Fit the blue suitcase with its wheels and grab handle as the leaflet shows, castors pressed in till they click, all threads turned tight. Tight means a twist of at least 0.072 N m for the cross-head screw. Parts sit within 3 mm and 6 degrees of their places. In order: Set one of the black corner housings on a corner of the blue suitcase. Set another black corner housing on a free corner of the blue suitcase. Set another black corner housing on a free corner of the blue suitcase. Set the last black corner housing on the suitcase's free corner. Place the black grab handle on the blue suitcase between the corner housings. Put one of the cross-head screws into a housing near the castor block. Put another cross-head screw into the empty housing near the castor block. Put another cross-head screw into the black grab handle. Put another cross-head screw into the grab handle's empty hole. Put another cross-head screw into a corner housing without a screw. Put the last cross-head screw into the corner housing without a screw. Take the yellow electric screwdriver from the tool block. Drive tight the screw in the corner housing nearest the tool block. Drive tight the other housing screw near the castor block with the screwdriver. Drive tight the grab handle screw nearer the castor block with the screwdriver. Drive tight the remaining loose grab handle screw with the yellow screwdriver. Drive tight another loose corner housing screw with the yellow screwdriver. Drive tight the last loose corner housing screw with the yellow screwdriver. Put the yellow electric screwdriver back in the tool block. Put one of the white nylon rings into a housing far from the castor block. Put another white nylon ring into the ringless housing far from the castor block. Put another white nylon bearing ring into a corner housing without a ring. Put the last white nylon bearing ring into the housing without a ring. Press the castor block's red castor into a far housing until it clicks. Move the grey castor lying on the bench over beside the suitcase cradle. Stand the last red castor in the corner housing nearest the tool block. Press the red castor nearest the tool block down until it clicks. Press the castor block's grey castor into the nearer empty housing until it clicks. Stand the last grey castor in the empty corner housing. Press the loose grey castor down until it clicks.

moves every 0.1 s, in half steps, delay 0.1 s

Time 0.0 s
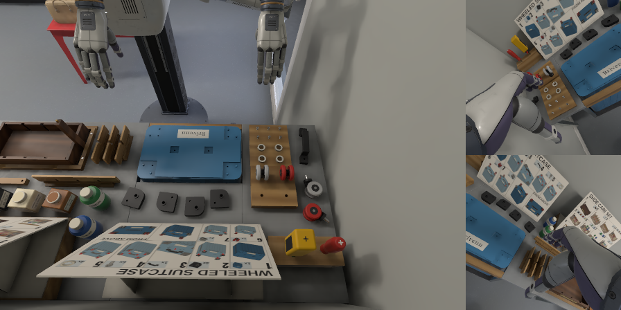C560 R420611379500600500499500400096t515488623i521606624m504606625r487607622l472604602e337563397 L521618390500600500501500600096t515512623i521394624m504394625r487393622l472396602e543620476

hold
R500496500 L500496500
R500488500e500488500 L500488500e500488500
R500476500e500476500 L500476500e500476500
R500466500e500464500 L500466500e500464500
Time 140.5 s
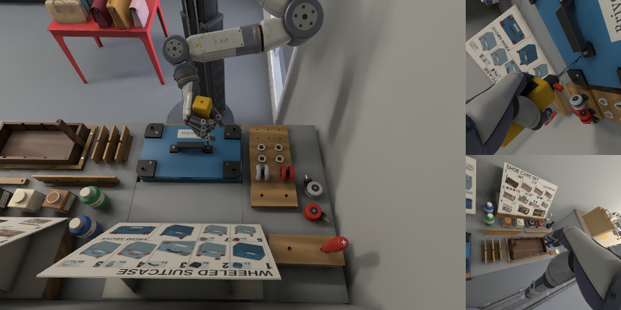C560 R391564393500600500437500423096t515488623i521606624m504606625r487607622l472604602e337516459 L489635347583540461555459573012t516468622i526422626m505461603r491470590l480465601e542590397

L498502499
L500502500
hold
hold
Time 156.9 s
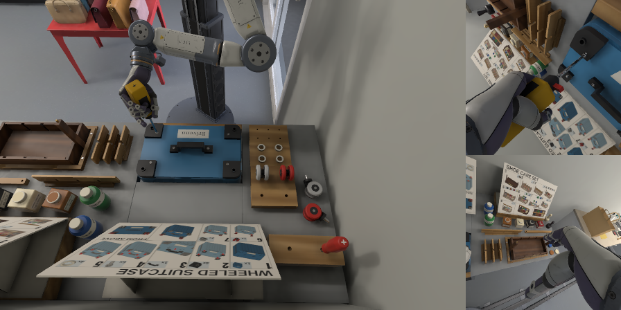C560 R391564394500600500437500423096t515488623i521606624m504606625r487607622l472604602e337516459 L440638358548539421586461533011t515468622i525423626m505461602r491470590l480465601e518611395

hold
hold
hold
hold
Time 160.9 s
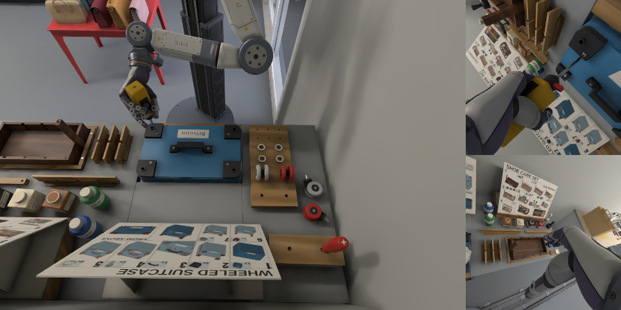C560 R391564393500600500437500423096t515488623i521606624m504606625r487607622l472604602e337516459 L440638358551539424584460536011t516468622i525423626m505461602r491470590l480465601e516613395

L500494500
L500496500
hold
hold
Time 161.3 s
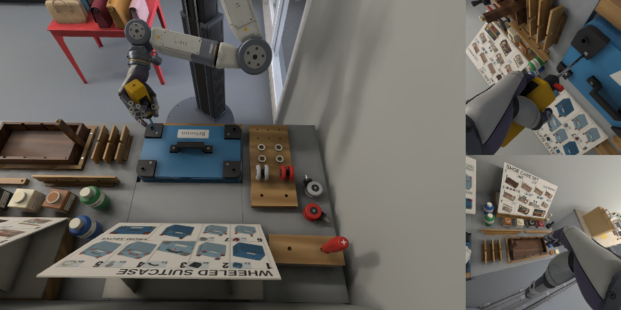C560 R391564393500600500437500423096t515488623i521606624m504606625r487607622l472604602e337516459 L440637358553539425584461538011t516468622i525423626m505461602r491470590l480465601e515614395

hold
L500496500
L501492494
L499480460500502500500
L499472420500506500500
L498478394502506501500
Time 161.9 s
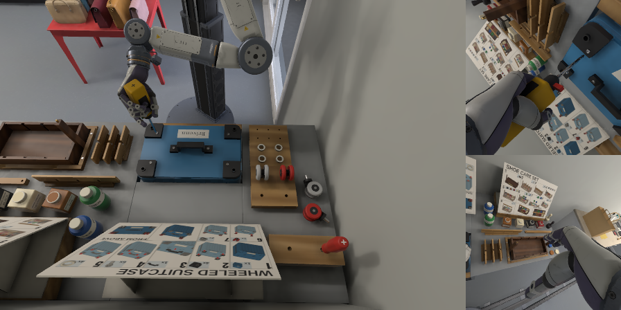C560 R391564393500600500437500423096t515488623i521606624m504606625r487607622l472604602e337516459 L440635355552539424584461538011t516468622i525423626m505461602r491470590l480465601e515612394

L499492387502508501500
L499502402502506501500
L499508425502506501500
L500510458
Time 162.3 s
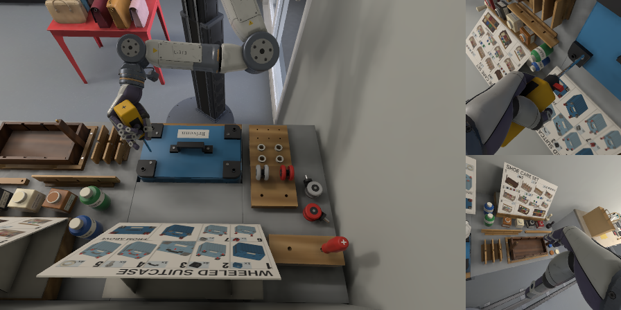C560 R391564393500600500437500423096t515488623i521606624m504606625r487607622l472604602e337516459 L440633334549539423585460534011t516468622i525423626m505461602r491470590l480465601e517605387

L500512485
L499510502
hold
L499500502
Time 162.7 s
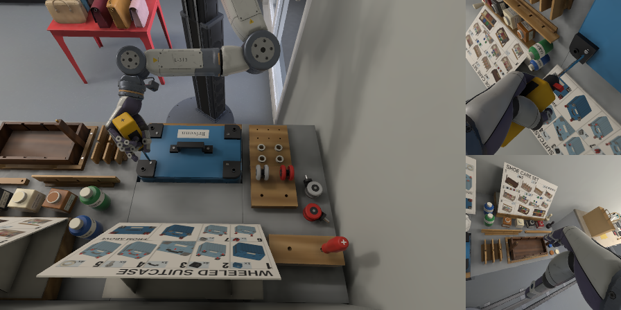C560 R391564393500600500437500423096t515488623i521606624m504606625r487607622l472604602e337516459 L440635328548540422586460533011t516468622i525423626m505461602r491470590l480465601e517605386

hold
hold
L499502502
L497506501497500501500
L497510503
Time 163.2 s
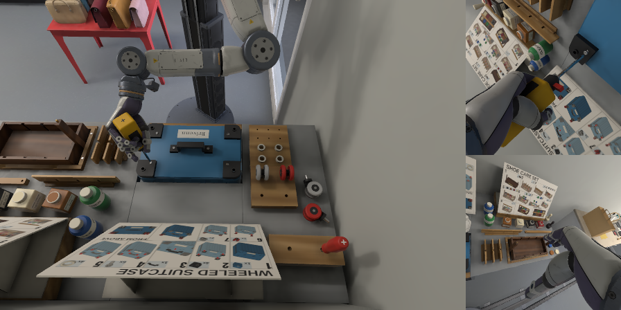C560 R391564393500600500437500423096t515488623i521606624m504606625r487607622l472604602e337516459 L440636328548540422586460533011t516468622i525423626m505461602r491470590l480465601e517605386

L499512502
L499512502
L500514500
hold
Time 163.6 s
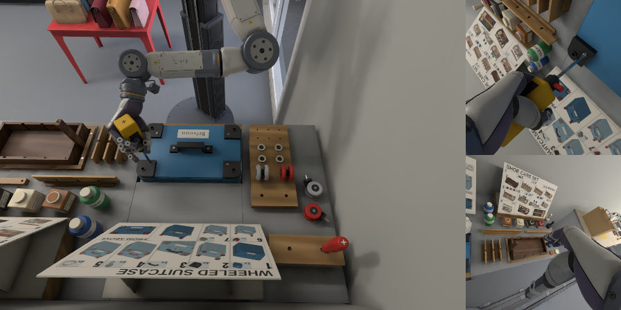C560 R391564393500600500437500423096t515488623i521606624m504606625r487607622l472604602e337516459 L439638328548539421586461533011t516468622i526423626m505461602r491470590l480465601e517606387

hold
hold
hold
hold
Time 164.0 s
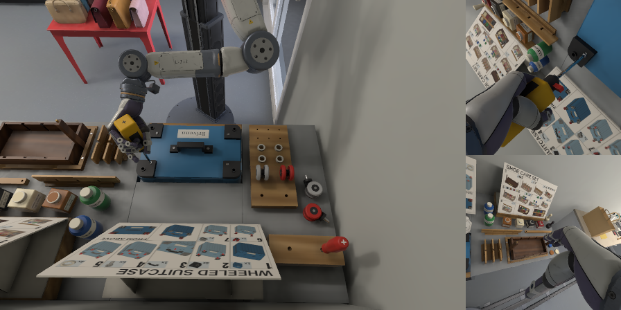C560 R391564393500600500437500423096t515488623i521606624m504606625r487607622l472604602e337516459 L439638328548539421586461533011t516468622i525423626m505461602r491470590l480465601e517606387

hold
hold
hold
L500512500500498500500
